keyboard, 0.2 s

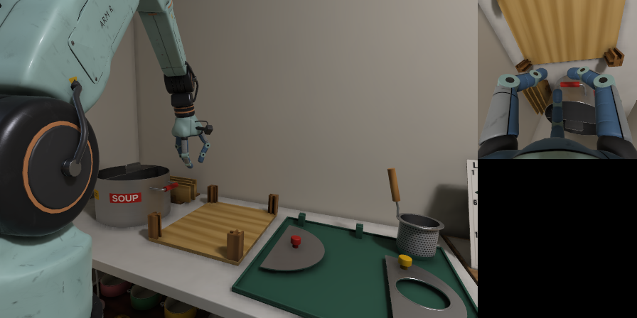R -147 153 814, 9 97 23, -90 18 -39, 38, tips 0 -27 147, 24 13 146, -24 14 146. Base. Camera 1200, 0 17 98, 100 -3 0

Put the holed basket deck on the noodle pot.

> d52 f6 s23 k1 e2 j1
